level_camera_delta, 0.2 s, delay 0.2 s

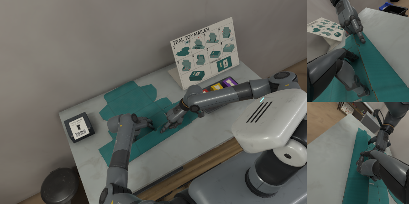R 47 1028 636, 6 100 6, -96 7 -28, 0, tips 34 82 88, 32 130 110, 6 40 65, -13 37 59. L -126 1057 613, 1 100 3, -77 2 -64, 96, tips 18 9 122, 29 -106 123, 6 -107 125, -18 -107 121. Base. Camera 1074, -5 79 61, 100 7 0

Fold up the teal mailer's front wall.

R521463461485505510500t500500500i500502498m500500500r500500500 L500512495498500500500t503499501i500500500m500503501 B500500500
